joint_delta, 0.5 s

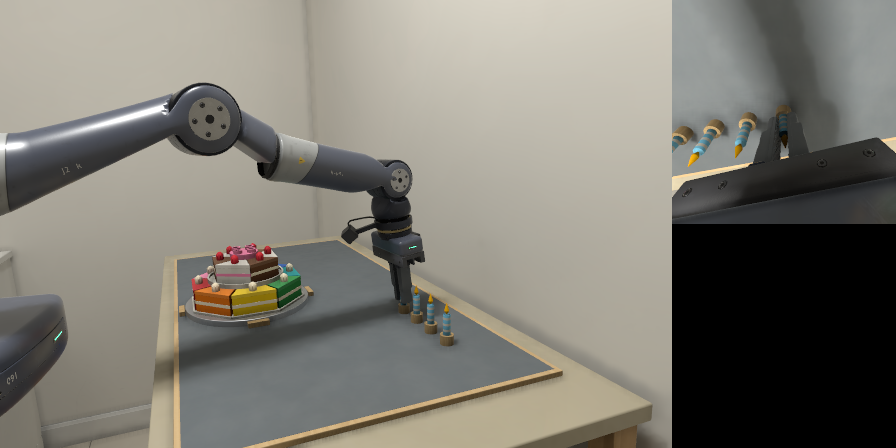R joints -20 83 21 -1 69 6, 722 242 45, 12 3 -99, -25 97 0, 11. Torso joints 548. Base. Camera 484 -577 348, 14 97 -19, 99 -15 -5

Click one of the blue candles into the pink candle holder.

R491424554499524504497 B500500500
